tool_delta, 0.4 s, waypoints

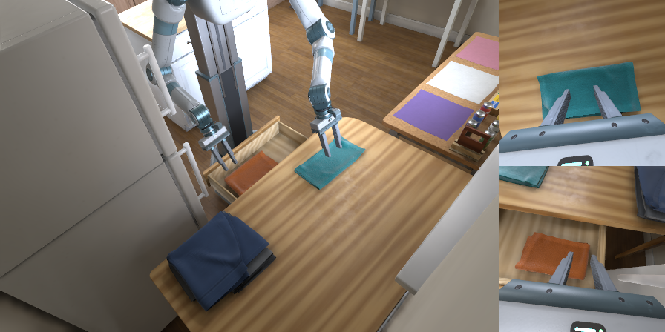R -219 1072 916, 37 85 -39, -72 0 -69, 44. L 231 1033 921, 23 93 -28, -77 0 -64, 58. Base. Camera 1882, -9 76 64, 99 12 0

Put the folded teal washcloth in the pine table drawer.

R500500500 L504507502500499500503 B500500500
